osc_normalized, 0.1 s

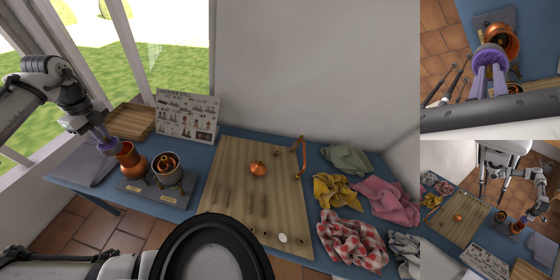R 573 374 347, 0 0 -100, 97 -25 0, 12. Base. Camera 249 2 702, 68 2 -74, 3 -100 0

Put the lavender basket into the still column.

[-0.005, 0.007, -0.022, 0.000, 0.000, 0.000, 1.00, 0.000, 0.000, 0.000]
